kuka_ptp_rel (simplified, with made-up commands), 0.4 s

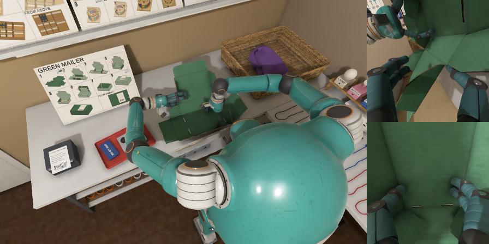R joints 69 34 -68 96 67 -88 75, 426 -56 19, 1 0 -100, 100 -3 1, 92, tips 0 -55 146, 12 54 146, -12 54 147. L joints 53 33 -36 51 128 -73 -117, 545 79 83, -2 -96 -26, 36 24 -90, 75, tips 0 47 146, 12 -46 147, -12 -45 146. Torso joints 477. Base. Camera -119 346 936, 52 -22 -83, -37 -93 2

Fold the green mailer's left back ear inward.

R: GRIP(96.9)
R: SET_middle({middle_x 0.0, middle_y 1.1, middle_z 0.0})
L: PTP_REL {A1 0.14, A2 -0.78, A3 -0.21, A4 0.84, A5 -0.52, A6 1.18, A7 1.73}
L: GRIP(75.2)
